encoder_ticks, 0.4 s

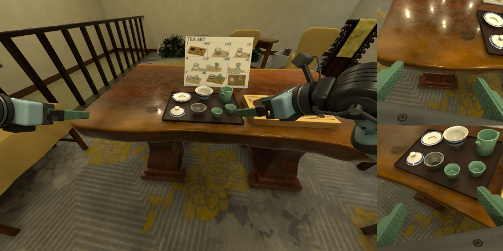R joints 100 54 -44 121 -116 69 25, 591 -195 933, 69 44 -58, 55 -83 2, 105. L joints 99 79 -45 128 -116 65 38, 557 349 936, 79 -13 -60, -20 -98 -4, 105. Torso joints 251. Base. Head 0 41. Camera 245 0 1159, 75 0 -66, 0 -100 0
3185,2663,1542,3430,729,2830,2334,105,3169,2946,1539,3505,724,2788,2482,105,251,0,0,2048,2049,2517

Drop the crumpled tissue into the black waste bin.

3184,2664,1542,3430,730,2829,2333,105,3169,2946,1540,3506,723,2788,2484,105,251,123,33,1920,2048,2517
